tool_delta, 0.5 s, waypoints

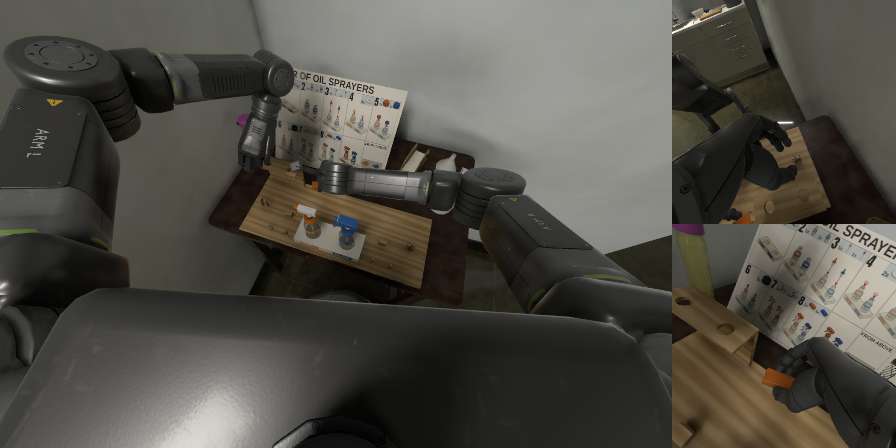R -51 613 442, -29 96 4, 14 0 99, 17, tips 15 31 124, 24 62 126, 6 63 125, -10 42 56, -22 42 51. L -230 477 431, -29 94 19, 25 -12 96, 28, tips 15 -25 125, 24 -68 125, 6 -68 125, -10 -40 66, -21 -39 59. Base. Head 4 64. Camera 1426, 0 90 44, 100 0 0

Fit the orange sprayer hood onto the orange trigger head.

R522433421495500510485t505533485i497481492m500485493r499501499l500500500 L500500500500500500501t500500500i500500500m500500500r500500500l500500500
